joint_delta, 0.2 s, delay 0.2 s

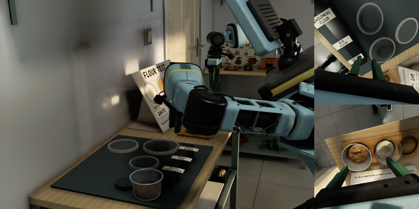R joints 6 128 34 103 122 -82 31, 481 -366 984, 0 0 -100, 0 100 0, 110. L joints 140 46 -91 112 -80 84 114, 505 172 940, 15 -15 -98, 72 -66 21, 30. Torso joints 302. Base. Camera 127 1271 1370, 36 -89 -28, -93 -37 -3

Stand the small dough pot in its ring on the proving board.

L480648528490526539245500 B500500500
